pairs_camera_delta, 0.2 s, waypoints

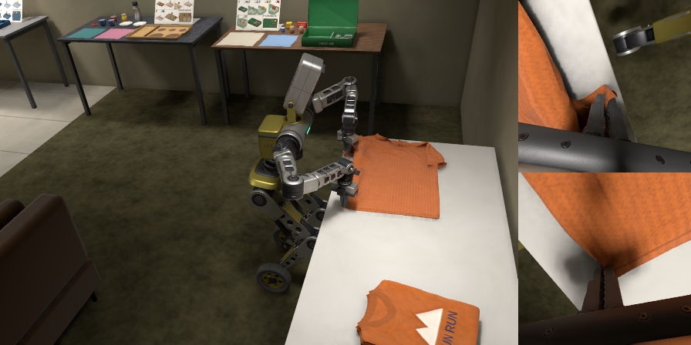R 388 144 2075, 9 82 57, 83 26 -50, 4. L 468 -106 2418, 7 81 58, -63 -42 65, 4. Base. Camera 2133, -9 -82 -57

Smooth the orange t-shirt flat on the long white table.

R: position x=-9 y=-14 z=-11 rotation rx=-0.4 ry=-4.1 rz=-2.9 grip=+2 | L: position x=-6 y=-25 z=-13 rotation rx=+3.2 ry=-6.2 rz=-0.3 grip=-4
